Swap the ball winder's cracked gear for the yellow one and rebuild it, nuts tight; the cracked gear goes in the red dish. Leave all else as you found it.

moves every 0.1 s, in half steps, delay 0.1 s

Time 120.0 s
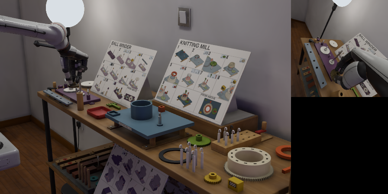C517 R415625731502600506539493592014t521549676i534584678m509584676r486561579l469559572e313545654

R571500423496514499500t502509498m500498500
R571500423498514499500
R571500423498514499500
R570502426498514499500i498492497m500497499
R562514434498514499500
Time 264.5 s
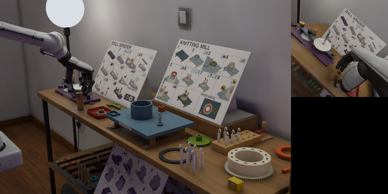C517 R421637719500600500570500571035t522539676i533595678m509595677r486557594l470556584e311546650

Rt501512497i499493498m500493498r500501496l500501497
Rt500502500i500499500m500499500r500501500l500500501
Rt500508498i500496499m500497499r500500498l500500499
Rt501514496i499493498m499494498r500500496l501500497
Rt502523493i499489497m499489496r500500496l501501496
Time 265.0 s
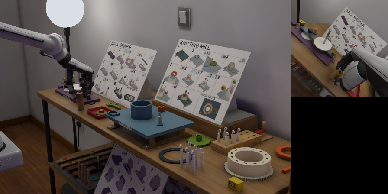C517 R421638719500600500570500571024t522546675i533591677m509591677r486557592l469556583e311546650

Rt502519494i499490497r500500496l501501496
Rt501519494i499489497r500501496l501501497
Ri498488497m500490497l501501497
Rr500501496l500501497
Rt502520494m500489497r499501496l500501497
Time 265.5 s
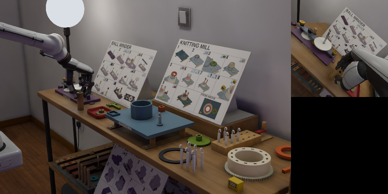C517 R421638719500600500570500571020t522548675i533589677m508589676r486558585l470557577e311546650

R500496500
R501484502r499501497l500501497
R498466507
R492446523r500502498l500501498
R486432539
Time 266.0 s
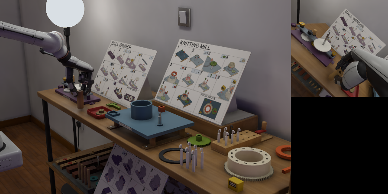C517 R420633721500600500570500571020t522548675i533589677m509589677r486559580l469559573e310547648

R483420549
R482414553
R483414555
R483416555
R483418557
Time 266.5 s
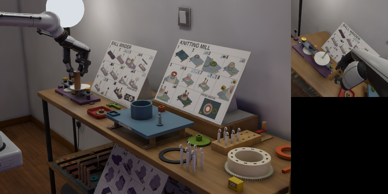C517 R416610735501600500570500571020t522548675i533589677m509589677r486560580l469560572e313546646

R485420563
R491442576
R496464587
R502484587
R505496574
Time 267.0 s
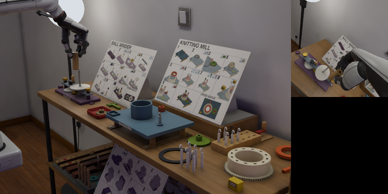C517 R413594755500600499570500571020t522548675i533589677m509589677r486561580l469560572e325545654

R501508548
R500514521
R500508506t501521493
hold
hold
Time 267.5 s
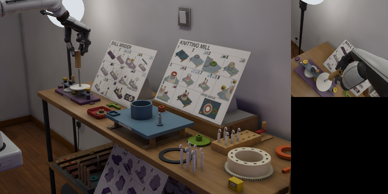C517 R413596765500600500570500572020t522548675i533589677m509589677r486561580l469560572e328545658

hold
hold
hold
R501498496
hold
hold
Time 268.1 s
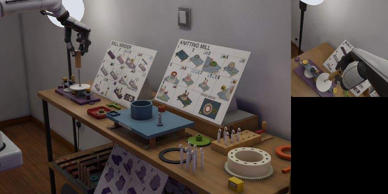C517 R413596765500600500570500571020t522548675i533589677m509589677r486561580l469560572e328545658

hold
R499500498501500496500
R497500497502500493500
R495500497502500493500
R497502497502500493500
R499504496
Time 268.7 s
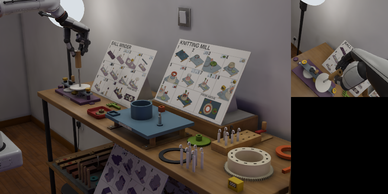C517 R413597765504600501570496572020t522548675i533589677m509589677r486561580l469560572e326545656

R499502496
R499504498t500520493m500489495
R500506500
hold
R499500498
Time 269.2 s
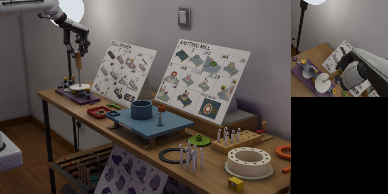C517 R413598764506600502570495571020t522548675i533589677m509589677r486561580l469560572e325545655

hold
Rt500514496i499493498m500492497r499501499
R499500498t500513496m500493497
R499514498
R499532498
R499554498
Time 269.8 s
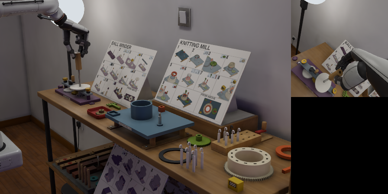C517 R413601764506600502570495572020t521547675i533589677m509589677r485561579l469560572e325545655

R500570500
R500574500t500515496
R499568498t500517494i499492498m499491496
R499548498t501520494i499490498m499490496
R499528498t502521493i499490497m499489495
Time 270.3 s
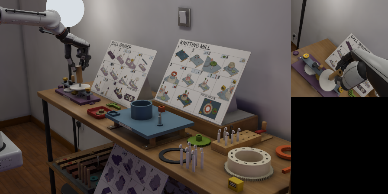C517 R413619765505600501570495571020t521548675i533589677m509589677r485561579l469560572e326545656

R499510498t502522493i498488497m500487496
Rt501518494i498490497m500489496
hold
hold
Rt501510498i499495499m500495498
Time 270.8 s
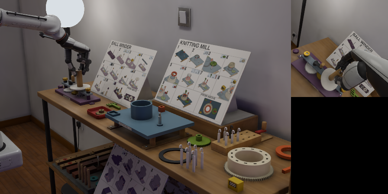C517 R413621765506600502570495571020t521547675i533588678m509589677r485561579l469560572e326545656

Rt500501500i501500500m500499500
Rt500499500i500501500m500501500
Rt500499500i500502500m500502500
Rt500498500i499502500m500502500
Rt500498500i500503500m500502500
Rt500497500i500503500m500503500
Ri500502500
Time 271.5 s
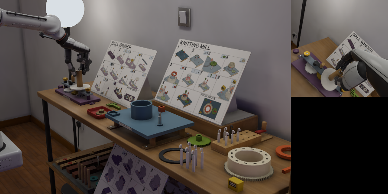C517 R413622765506600502570495571027t521544676i533592678m509592678r485561579l469560572e326545656

Rt500497500i500501500r500498505l501498504
Rt501497500i500501500l500498504
R499488498t501493501i500505500m500504500r501497510l500497508
R499472498l500499505
R499466502500498500500r500500505l501500504
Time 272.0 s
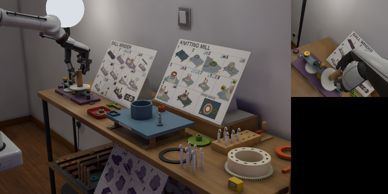C517 R413620765506600502570495571037t521538676i533596678m509596678r486558587l468557578e326545655

R494474508500496500500r500500503l501500502
R482492524500492500500r500500503l501500502
R467510545499486502500r500500503l500500502
R456522565499482502500r500499502l500500502
R448530578499478502500
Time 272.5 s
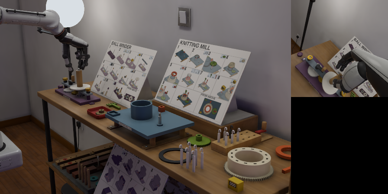C517 R407617772505600501564496577042t521535677i533598678m509598678r486558593l469557582e328545659

R443534583501474502500l501499501
R443532583501474504500l501499501
R441532584501476504500
R443532583501476504500
R443532583501474504500
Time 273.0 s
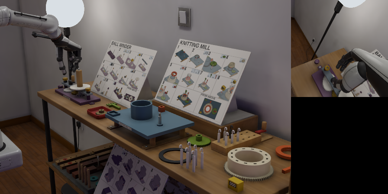C517 R391627795503600500544499590042t521535677i533598678m509598678r486557593l470556584e335546673

R443534583501474504500
R450542571503478503500
R462558555503484503500
R476562534503490503500
R489554513504496501500
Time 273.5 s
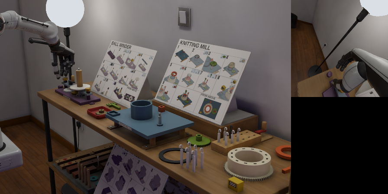C517 R378640814501600498526502597042t521535677i533598678m509598678r486557594l470556584e339551688

R496534501
R499512498
hold
hold
hold
